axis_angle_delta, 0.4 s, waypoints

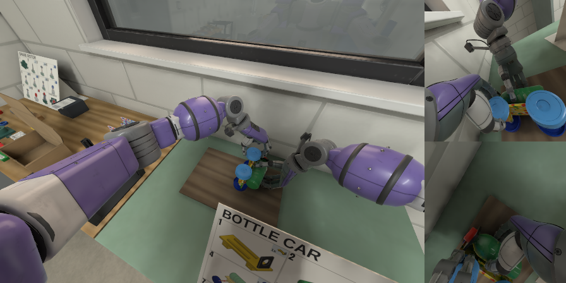R 507 -73 62, 17 86 -47, -16 -45 -88, 43, tips 15 17 124, 21 75 126, 4 76 125, -13 75 122. L 555 -37 107, -1 -3 -100, -18 98 -3, 48, tips 15 -16 124, 24 -79 125, 6 -80 125, -11 -43 56. Base. Camera 132 20 566, 69 18 -71, 25 -97 0

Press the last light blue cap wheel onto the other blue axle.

right position: 0.0 0.0 0.0; rotation: 0.99 -0.10 -0.08 0.1; gripper: 2.8; thumb: 0.2 4.2 -1.5; index: 0.0 -2.2 -0.6; middle: 0.1 -1.3 -0.4; ring: 0.0 -0.8 -0.2
left position: 0.0 -0.1 -1.8; gripper: 3.3; thumb: 0.6 -4.9 -2.0; index: -0.2 2.8 -0.7; middle: -0.1 2.6 -0.8; ring: 0.0 0.0 -0.1
base: 0.0 0.0 0.0
